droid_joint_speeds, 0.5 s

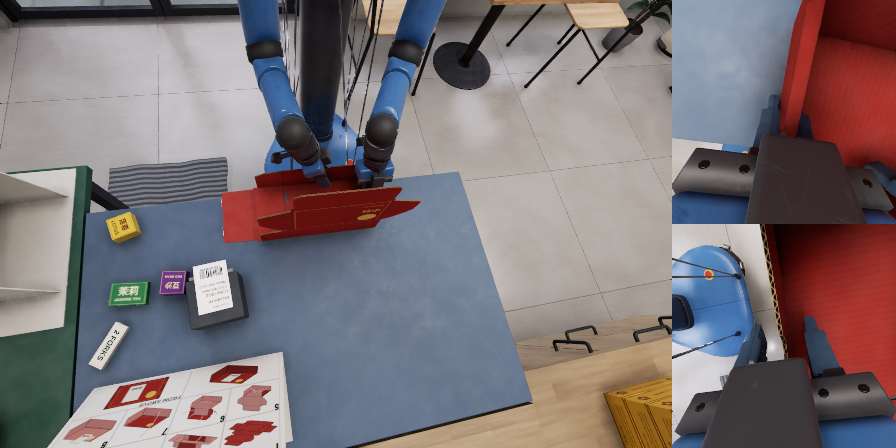R joints -6 -3 112 23 -103 -77, 420 -97 33, 4 38 -92, 100 -2 4, 44. L joints -29 6 101 -9 -88 26, 500 23 25, 36 -1 -93, -3 -100 0, 13. Torso joints 692. Base. Camera 821 -233 843, -29 17 -94, 19 98 11

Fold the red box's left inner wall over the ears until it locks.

[0.21, -0.10, 0.38, 0.15, 0.02, 0.50, 0.56, 0.03, -0.02, 0.02, 0.01, 0.00, -0.03, 0.96, 0.000, 0.000, 0.000, 0.000]
